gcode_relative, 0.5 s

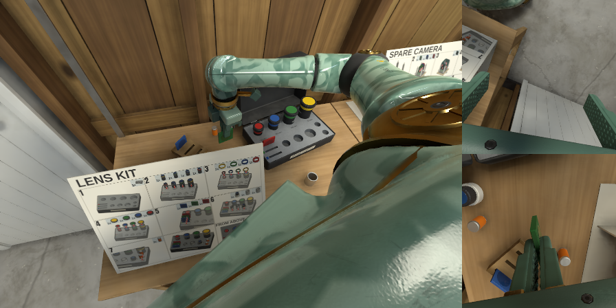R 427 -324 948, 2 0 -100, -97 25 -2, 5. L 363 268 1127, -1 1 -100, 30 95 0, 110. Base. Head -42 55. Camera 95 -48 1443, 43 -38 -82, -67 -74 0

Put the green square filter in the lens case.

T1 G91 G1 X-80.4 Y-98.3 Z-14.0 A0.2 B0.2 C-3.1 S0.0
